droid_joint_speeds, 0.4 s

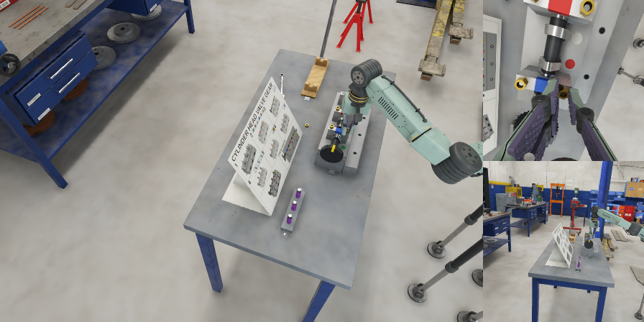R joints -69 107 75 83 -106 -106 43, 715 229 180, 0 0 -100, -88 -48 0, 12. Torso joints 602. Base. Camera 499 1117 1107, 38 -47 -80, -80 -60 -3

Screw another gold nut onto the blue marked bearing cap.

[0.01, 0.00, 0.01, -0.02, 0.00, 0.01, 2.03, 0.94, -0.001, 0.000, 0.000, 0.000]
